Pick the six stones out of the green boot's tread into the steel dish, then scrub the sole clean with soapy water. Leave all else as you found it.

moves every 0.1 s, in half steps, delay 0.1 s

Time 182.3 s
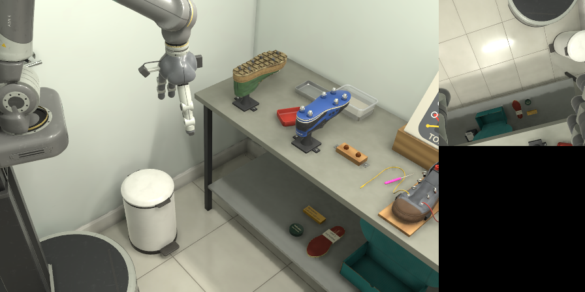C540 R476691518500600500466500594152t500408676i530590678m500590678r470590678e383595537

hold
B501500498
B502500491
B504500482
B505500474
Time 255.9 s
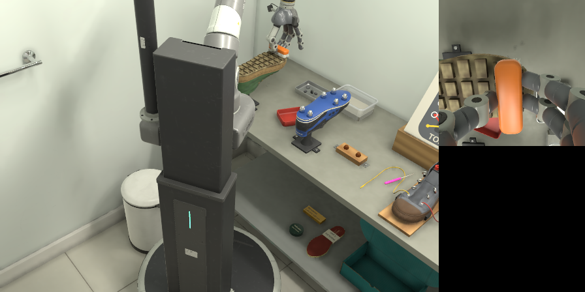C540 R568741702493600495582508557026t500472675i530518677m500521678r470595677e518631633

R432504454
R429504446
R424504438
R418502433
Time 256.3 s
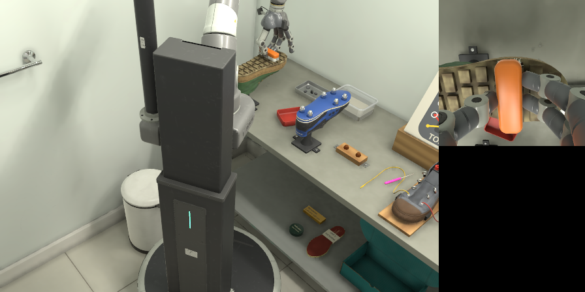C540 R555741693493600496582508556026t500472675i530518677m500521678r470595677e510622627

R416502429
R417502430
R422502435
R429502443498500499500
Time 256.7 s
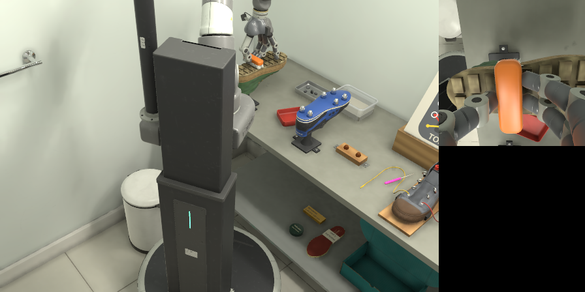C540 R537741678494600496582508556026t500472675i530518677m500521678r470595677e502611615

R434502446509500487500
R443502451518500476500e462456420
R487500477515500481500e485478457
R542502514e509504509
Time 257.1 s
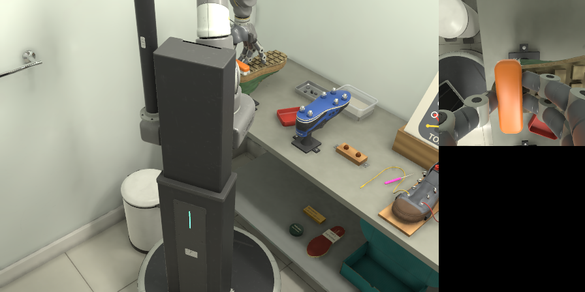C540 R524741666503600504583495556026t500472675i530519677m500521678r470595677e494602600

R574504545e521520541
R576504557e525528555
R580502566e530534562
R590502574
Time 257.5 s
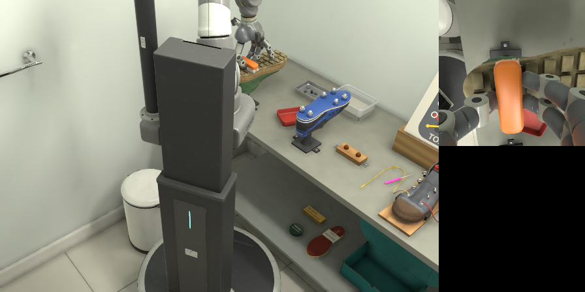C540 R538741675506600506582492556026t500472675i530518677m500521678r470594677e500607609

R595504577
R594502574i500488495
R587502570
R579502564501502498500
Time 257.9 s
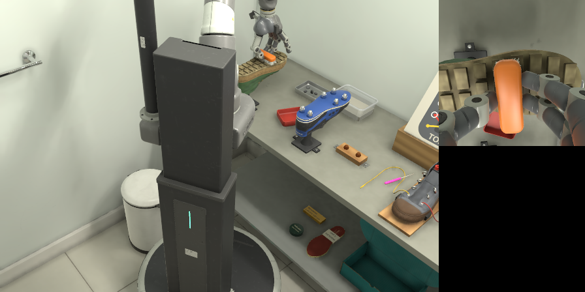C540 R557741692506600505582492556026t500472675i530518677m500521678r470594677e509617622

R566502554494502506500
R553502545486500517500
R544504536484500521500
R507502504491500513500
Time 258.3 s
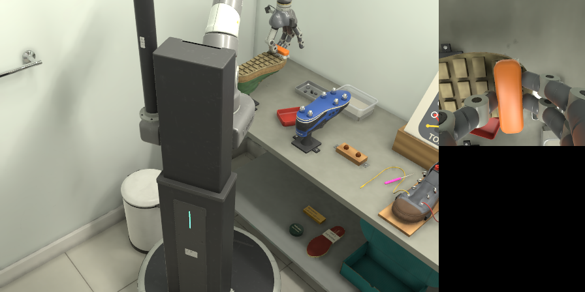C540 R569741702499600499583501556026t500472675i530518677m500521678r470594677e518628631

R464502469
R434502446
R423502440
R419502435
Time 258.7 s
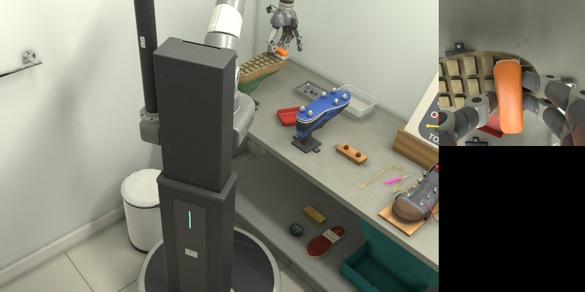C540 R562741696493600496582508556026t500472675i530518677m500521678r470594677e516623627

R412502427
R405502423
R407502424
R416502429
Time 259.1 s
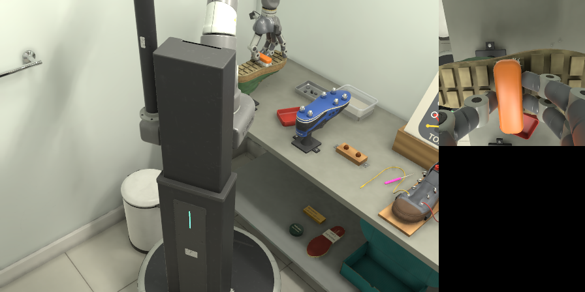C540 R546741682494600496583507556026t500472675i530518677m500521678r470594677e508613618

R422502435
R430502441506500489500
R436502447518500476500
R466500484516500479500e477476451
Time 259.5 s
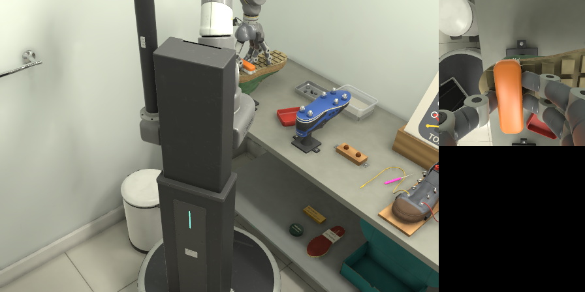C540 R527742666500600501583500556026t500472675i530518677m500521678r470594677e497601599

R511502531507500492500e501506510
R551502564
R568502567
R578502565
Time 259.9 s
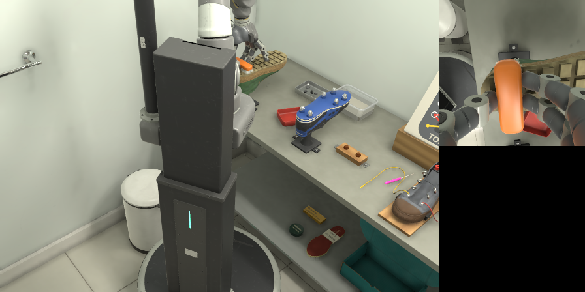C540 R530741671506600506583491556026t500472675i530518677m500521678r470594677e498603602

R589502571
R595502577
R593502576
R587502570
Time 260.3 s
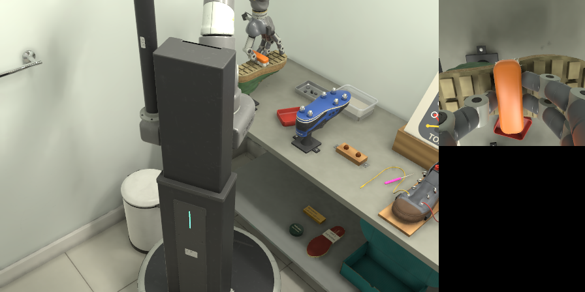C540 R548741687506600505583492556026t500472675i530518677m500521678r470594677e506611615

R583502566i500489497m500478491
R570502556497500505500
R555502546487500516500
R549502540484500521500
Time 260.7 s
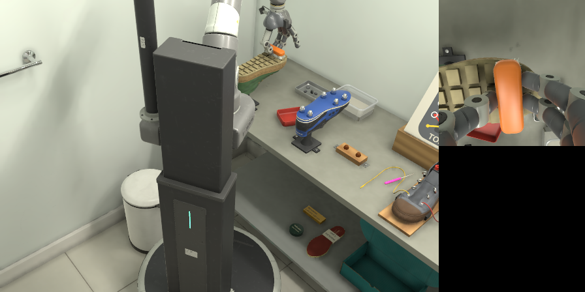C540 R565741701504600504583495556026t500472675i530518677m500521678r470594677e516623627

R533502527489500517500
R513502509
hold
hold
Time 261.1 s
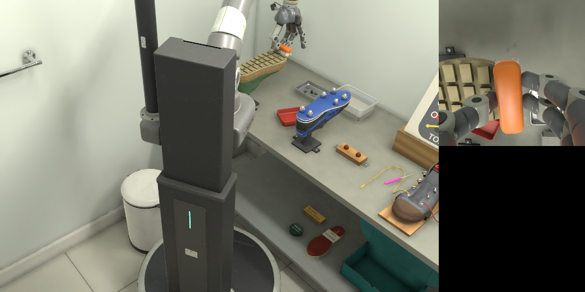C540 R571742707492600494582510556026t500472675i530518677m500521678r470594677e526635634

R483500473500504500500
R462502445498506499500
R439502432
R426504435
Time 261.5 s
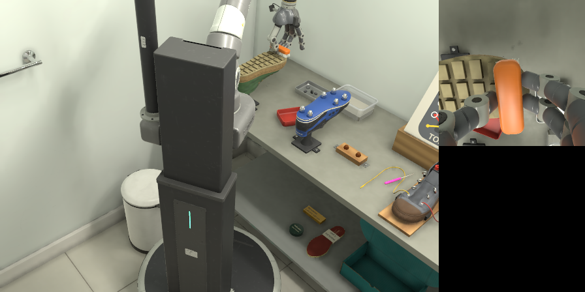C540 R568741701493600495584509554026t500472675i530518677m500521678r470594677e523629631

R417504434
R410502428
R405504423
R407504424
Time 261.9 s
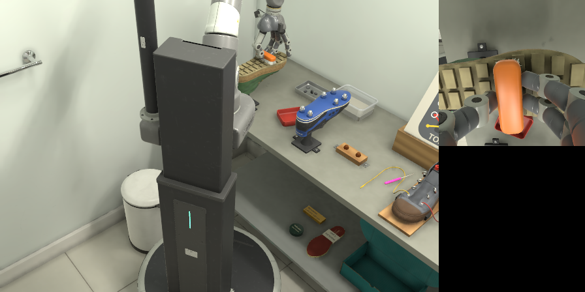C540 R550741686493600495584508554026t500472675i530518677m500521678r470594677e513616620

R415504431
R424502436501500498500
R430502441509500487500
R436502447517500477500
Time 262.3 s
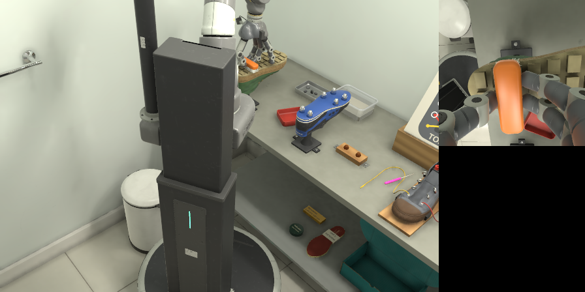C540 R530742669496600498584505554026t500472675i530518677m500521678r470594677e502603603

R469502485514500483500e478480461
R515500535e503506515
R553502565e516522545
R568502567e524528552
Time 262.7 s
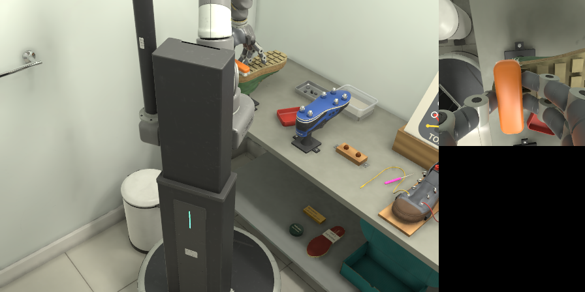C540 R528741670506600506584492554026t500472675i530518677m500521678r470594677e501603602

R580502566501500498500e531532556
R590502572
R593502576
R593502576
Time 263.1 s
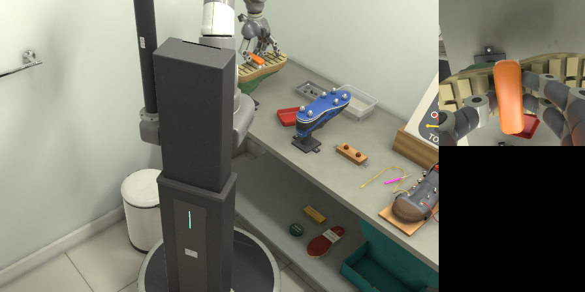C540 R543741683506600505584492554026t500472675i530518677m500521678r470594677e506609611

R587502570
R579502564500500500500
R566502554494500506500
R555502546487500516500
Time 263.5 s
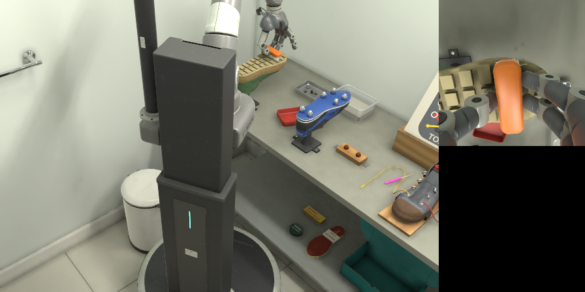C540 R562741698506600505584493554026t500472675i530518677m500521678r470594677e516619623

R546502537484500521500
R512502507490500515500
R469502474
R435502448
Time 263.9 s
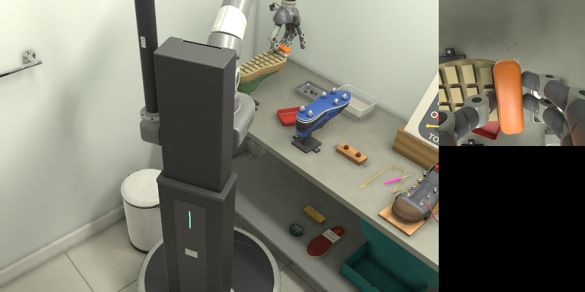C540 R570742705493600494584508554026t500472675i530518677m500522678r470594677e526632632

R423502440
R419502435
R410504426
R406502421
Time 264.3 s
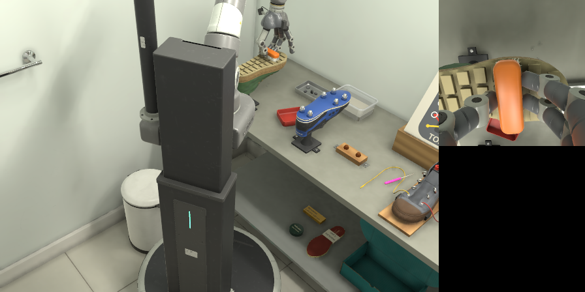C540 R555741693494600495584508554026t500472675i530518677m500521677r470594677e518620623

R405502423
R413504430
R420504434
R426502439507500492500
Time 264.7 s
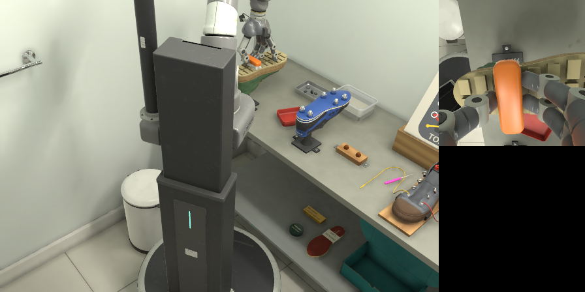C540 R535742677494600496584507554026t500472675i530518677m500521677r470594677e508608611

R432502445517500477500
R470500468516500479500
R524502502508500490500
R567502536
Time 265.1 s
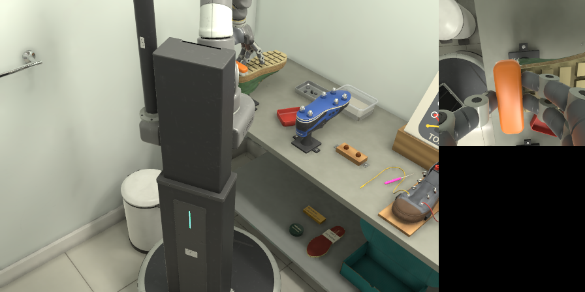C540 R523741666506600505584492553026t500472675i530518677m500521677r470594677e500601598

R579502552
R580504562
R586502572
R592502578
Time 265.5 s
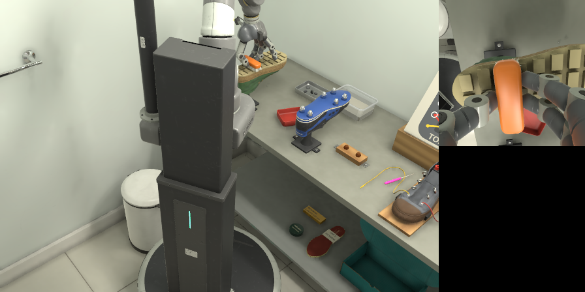C540 R539741676506600506584492553026t500472675i530518677m500522678r470594677e505605606

R593502576
R587502570
R580502566
R569502558497500505500
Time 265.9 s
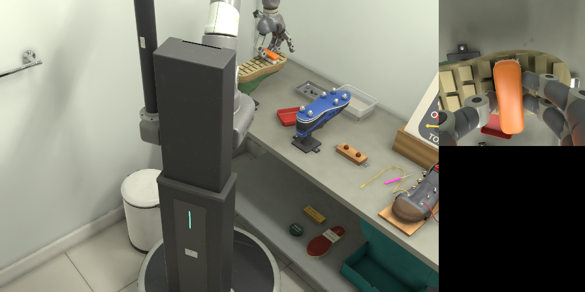C540 R558742692506600505584492553026t500472675i530518677m500522678r470594677e514615619

R558502548490500515500
R550502541484500521500
R535502528487500516500
R514502512
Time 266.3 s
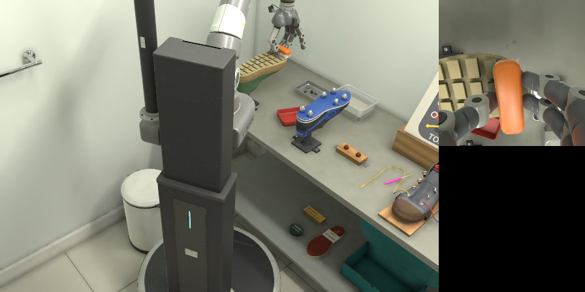C540 R571742703496600497584505554026t500472675i530518677m500522678r470594677e526630630

hold
hold
R494500499
R468500487
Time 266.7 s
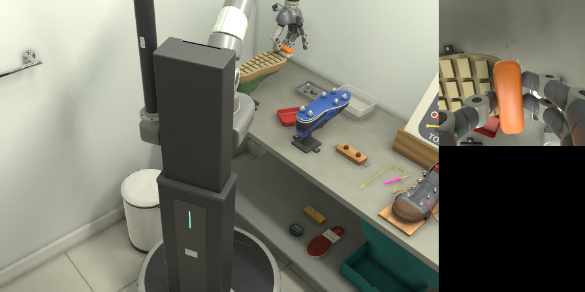C540 R573742705493600495584509553026t500472675i530518677m500522678r470594677e529633632

R439502474500502500500
R425502457
R421504443
R418504433
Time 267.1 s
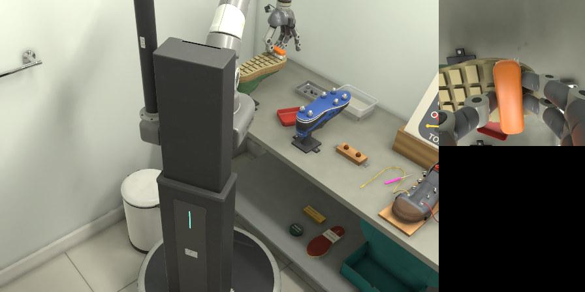C540 R562742699494600495585508553026t500472675i530518677m500521677r470594677e523625628

R410504426
R405504423
R407504424
R416504429
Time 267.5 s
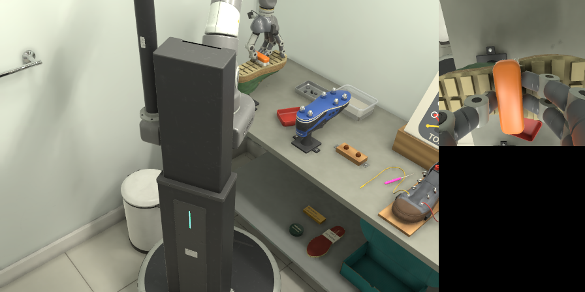C540 R544742684494600496585507553026t500472675i530518677m500522677r470594677e513613616

R424504436500498500500
R430502441508498489500
R436502447517500477500
R479500475515500481500e478478456
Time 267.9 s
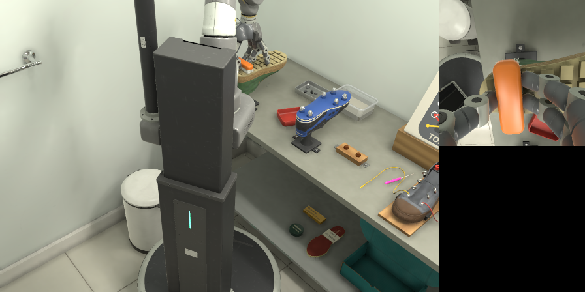C540 R527742669498600499585502553026t500472675i530518677m500521677r470594677e504603603

R537502511
R574502540
R578502554
R580502566
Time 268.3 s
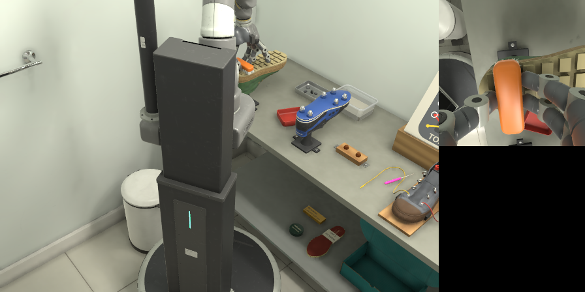C540 R531742670506600506584492553026t500472675i530518677m500522678r470594677e504602600

R590502574
R595504577
R593502576
R586502572
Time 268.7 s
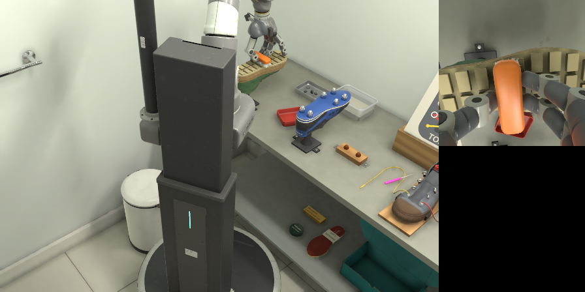C540 R552742687506600505584493553026t500472675i530518677m500522678r470594677e514613616

R580504566
R569502553494502506500i500488495
R556502544487500516500
R549504540484500521500
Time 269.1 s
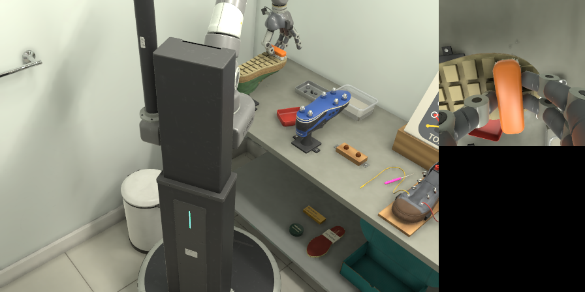C540 R566742699503600503585496553026t500472675i530518677m500522678r470594677e522622624

R532502524490500515500
hold
hold
hold
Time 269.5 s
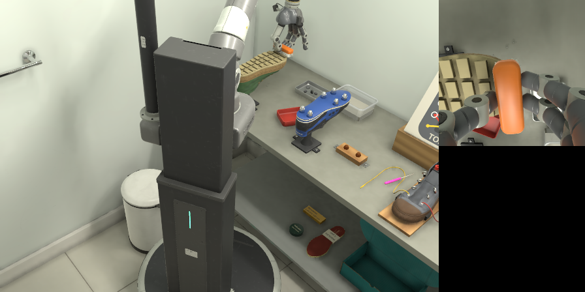C540 R573742705493600494584509553026t500472675i530518677m500522678r470594677e531633631

R470502488500502500500
R437502473
R421502457500502500500
R420504443
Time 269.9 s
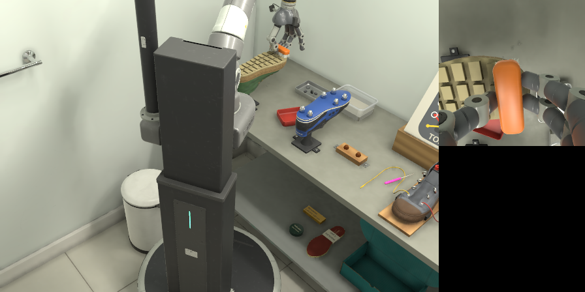C540 R567742702493600495585509552026t500472675i530518677m500522677r470594677e527629629

R418504433
R410504426
R405504423
R407504424
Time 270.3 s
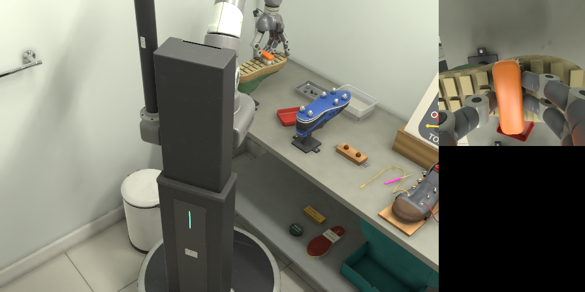C540 R549742688493600496585508551026t500472675i530517677m500521677r470594677e517616619

R416504429
R424504436498500499500
R430502441509500487500
R436502447518500476500
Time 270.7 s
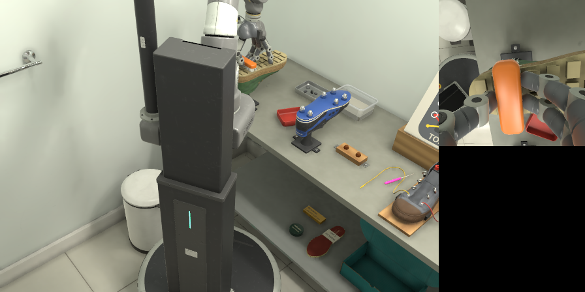C540 R531742672494600496585507551026t500472675i530517677m500521677r470594677e509606607

R479502472515498481500
R535502510
R571502541
R579504557
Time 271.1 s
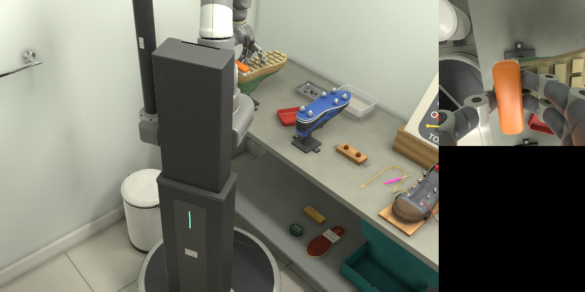C540 R527742667507600506585491552026t500472675i530517677m500521677r470594677e503601598

R581504565
R588504573e545538556
R595504577
R595502577
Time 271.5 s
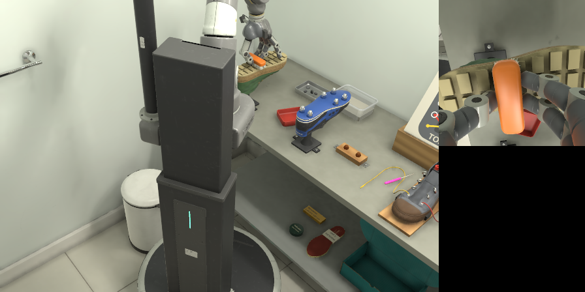C540 R544742681506600505585492552026t500472675i530517677m500521677r470594677e510608609

R586504572
R580504566
R569504553494502506500
R556504544487502516500
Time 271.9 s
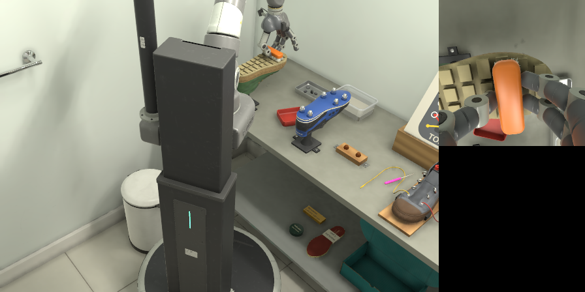C540 R563742697506600505585493552026t500472675i530518677m500522677r470594677e520618621

R547502539484500521500
R532502524490500515500
R513502509i500490496
hold
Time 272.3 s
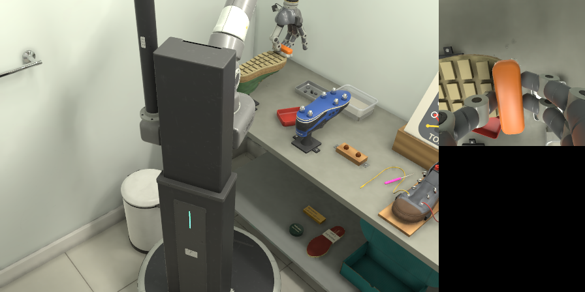C540 R573742705493600494585509551026t500472675i530517677m500522677r470594677e531633631

hold
R501488503
R500476504500502500500
R501468514501510498500
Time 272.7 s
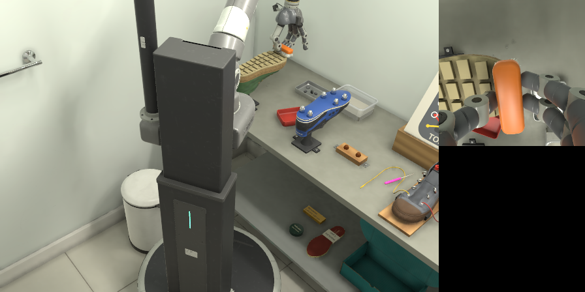C540 R573741705493600495585509551026t500472675i530518677m500522677r470594677e531633630

R506474526501518498500
R510492544501530498500
R511510559500542496500
R509526567501550494500
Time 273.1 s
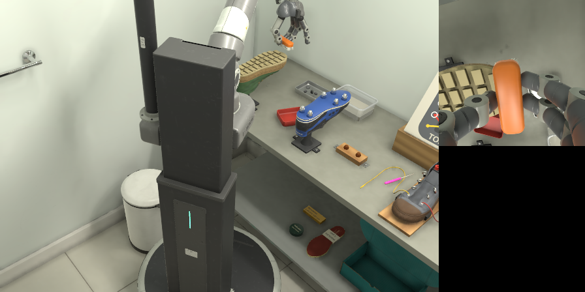C540 R574736711494600496592507538026t500472675i530518677m500522677r470594677e531636633

R507536567506554494500
R502544563506556494500
R499550556505558496500
R494556549506558497500
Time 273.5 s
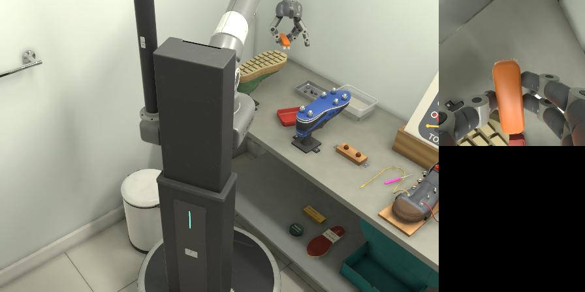C540 R575744725497600499600503499026t500472675i530518677m500522677r470594677e531651642

R489558542508556498500
R485556535508556498500
R481558531506556497500
R478560524507556499500
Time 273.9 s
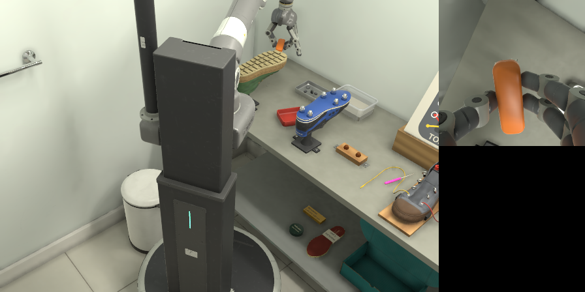C540 R573756735499600504590502456026t500472675i530518677m500522677r470594677e529664647

R477564517509556500500
R479570509507552499500
R477578504507546499500
R482574499504532500500
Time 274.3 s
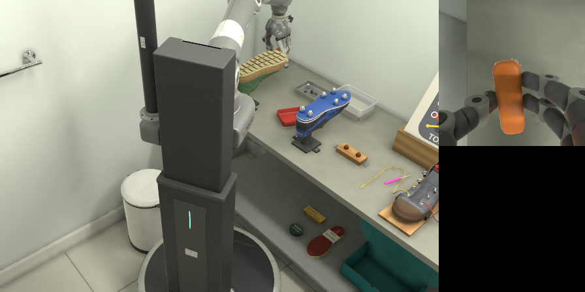C540 R568771739502600508564505423026t500472675i530518677m500522677r470594677e524671650

R489560496503518499500
R498544495
R499530497
R500522500
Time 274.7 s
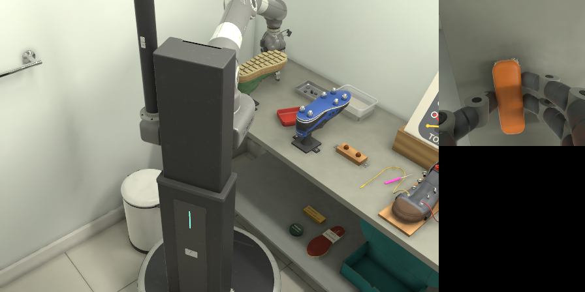C540 R565785738503600509550506413026t500472675i530518677m500522677r470594677e522676651

R500516500
R500510500502500501500
hold
hold
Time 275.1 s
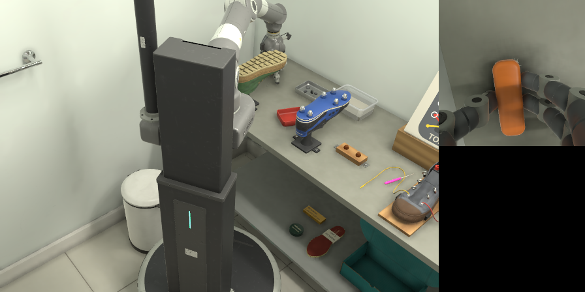C540 R565788739503599510550507414026t500472675i530518677m500522677r470594677e522678652

Rt500516495i500492497m500483493
Rt500505498i500497499m500494498
Rt500499500i500501500m500501500
Rt500498500i500502500m500502500
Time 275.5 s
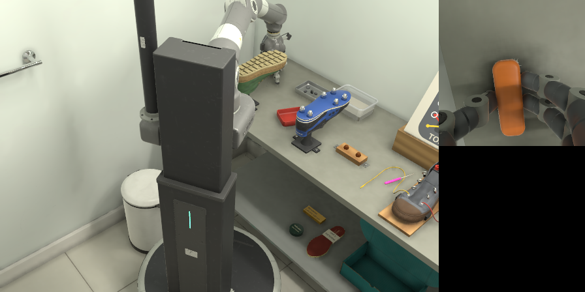C540 R565788739503599510550507414027t500472675i530518677m500522677r470594677e522678652

Rt500497500i500503500m500503500
Rt500497500i500504500m500504500
Rt500488500i500516500m500514500r500507496
Rt500490501i500516501m500512501r500522487
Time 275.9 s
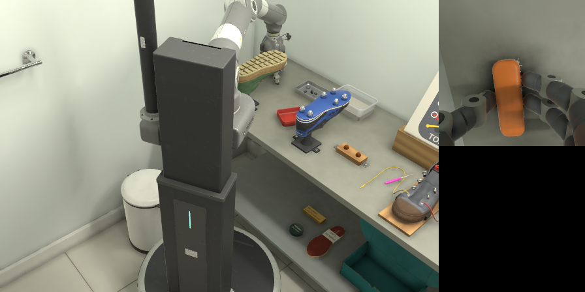C540 R565788738503599510550507414034t500468675i530521677m500525677r470594677e522678652

Rt500494501
Rt500499500r500517489
Rr500512491
Ri500501500m500501500r500509493
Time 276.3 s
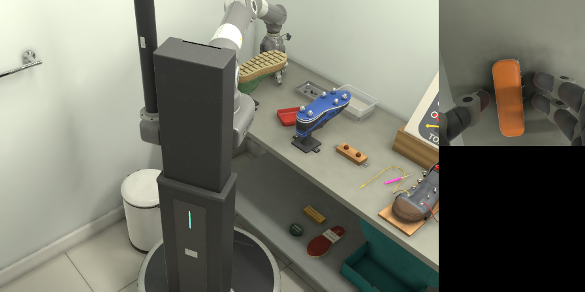C540 R565788738503599510550507414054t500460676i530536678m500537678r470615664e522678652

Ri500501500
Rr500502498
R500498500
R500488500
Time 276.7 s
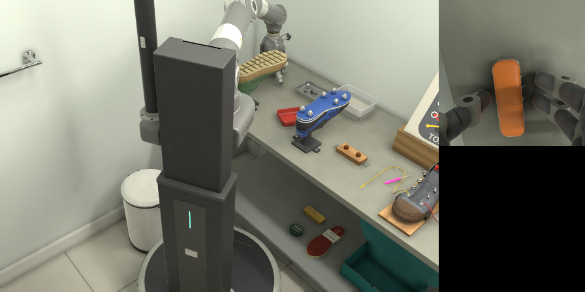C540 R565788738503599510550507414053t500461676i530537678m500537678r470624658e522678652

R500478500r500503497
R500470500
R503464499
R511468501498498499500
